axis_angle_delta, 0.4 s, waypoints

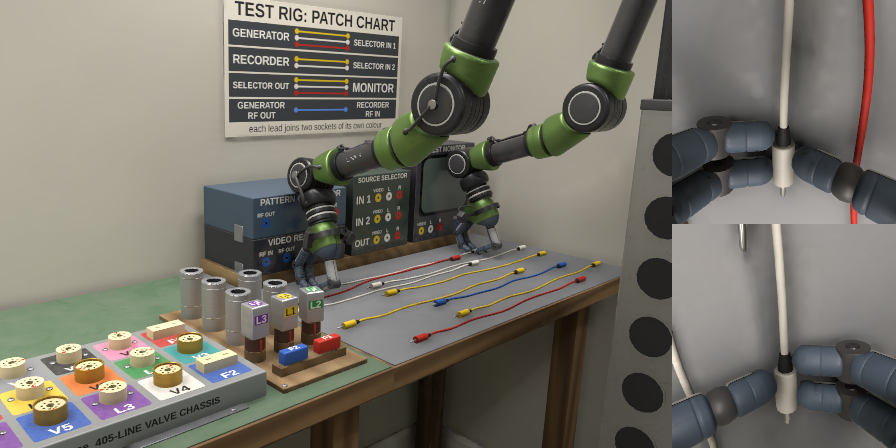R 448 -222 -2, 15 -6 -99, 99 1 15, 9, tips 0 -13 126, 12 13 130, -12 14 130. L 465 299 -1, 15 6 -99, -99 10 -14, 9, tips 0 13 126, 12 -14 130, -12 -12 131. Base. Camera -470 1099 413, 72 -66 -21, -67 -74 3

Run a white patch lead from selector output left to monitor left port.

right position: 0.3 0.1 -0.8; rotation: -0.79 -0.61 -0.01 0.5; gripper: 1.1; thumb: 0.0 -0.2 0.3; index: 0.0 -0.2 0.0; middle: 0.0 0.0 0.0
left position: 0.2 -0.1 -0.8; rotation: 0.44 -0.81 0.39 0.2; gripper: 1.1; thumb: 0.0 0.4 0.4; index: 0.0 0.6 0.0; middle: 0.0 -0.1 0.0
base: 0.0 0.0 0.0
